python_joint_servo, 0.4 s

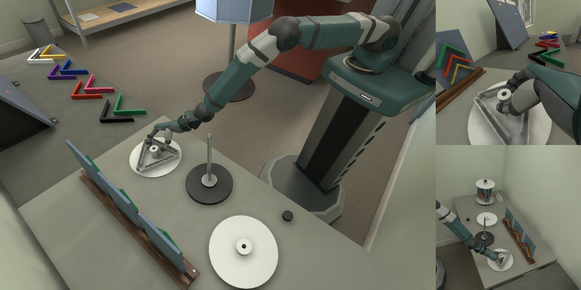R joints 18 80 63 -23 64, 818 -213 45, 70 34 -63, 43 -90 0, 35, tips 15 21 124, 21 70 125, 4 73 125. Torso joints 698. Base. Camera 912 381 706, -35 -56 -75, -86 51 3
arm.servo_j([0.321, 1.393, 1.098, -0.394, 1.115])
arm.gripper.move(0.035)
arm.move_thumb(0.015, 0.021, 0.124)
arm.move_index(0.021, 0.070, 0.125)
arm.move_middle(0.004, 0.073, 0.125)
torso.move(0.698)
base.move(0.000, 0.000, 0.000)

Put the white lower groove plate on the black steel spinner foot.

arm.gripper.move(0.025)
arm.move_thumb(0.015, 0.027, 0.124)
arm.move_index(0.021, 0.068, 0.125)
arm.move_middle(0.004, 0.066, 0.125)
